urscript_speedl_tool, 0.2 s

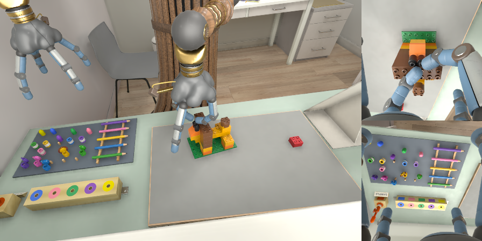R -438 326 567, 0 100 0, 83 0 -56, 195, tips 0 -110 179, 109 0 179, 0 109 179, -109 0 179. L 7 450 442, 0 100 -1, -87 1 50, 6, tips 0 13 163, 126 0 173, 0 -12 163, -116 0 177. Base. Camera 595, -6 71 70, 100 9 0

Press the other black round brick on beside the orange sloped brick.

speedl(in_tool([0.000, 0.000, 0.000, 0.00, 0.00, 0.00]), a=5) # right
rq_move(0) # right
set_thumb([0.000, 0.000, 0.000]) # right
set_index([0.000, 0.000, 0.000]) # right
set_middle([0.000, 0.000, 0.000]) # right
set_ring([0.000, 0.000, 0.000]) # right
speedl(in_tool([0.000, -0.001, -0.007, -0.03, -0.01, 0.00]), a=5) # left
rq_move(239) # left
set_thumb([0.000, 0.000, 0.000]) # left
set_index([0.049, 0.000, -0.039]) # left
set_middle([0.000, -0.005, -0.001]) # left
set_ring([-0.078, 0.000, -0.046]) # left
set_base([0.000, 0.000, 0.00])
